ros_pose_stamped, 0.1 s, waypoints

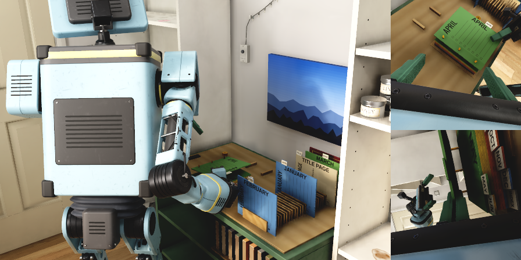R 177 -337 88, 97 24 -11, -9 -8 -99, 3. L 356 -246 177, -30 -65 -70, -91 41 1, 110. Base. Camera -1315 -407 817, 94 8 -34, 8 -100 -4
right_pose: {position: {x: 0.1775, y: -0.3374, z: 0.0875}, orientation: {x: -0.597, y: 0.444, z: -0.426, w: 0.515}}
right_gripper: {position: 0.0032}
left_pose: {position: {x: 0.3557, y: -0.2459, z: 0.1767}, orientation: {x: 0.502, y: -0.773, z: 0.208, w: 0.327}}
left_gripper: {position: 0.1100}
base: {forward: 0.0000, left: 0.0000, turn_left: 0.000}

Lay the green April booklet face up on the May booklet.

right_pose: {position: {x: 0.1775, y: -0.3374, z: 0.0715}, orientation: {x: -0.606, y: 0.445, z: -0.424, w: 0.504}}
right_gripper: {position: 0.0002}
left_pose: {position: {x: 0.3564, y: -0.2462, z: 0.1769}, orientation: {x: 0.503, y: -0.774, z: 0.208, w: 0.323}}
base: {forward: -0.0001, left: 0.0000, turn_left: 0.000}
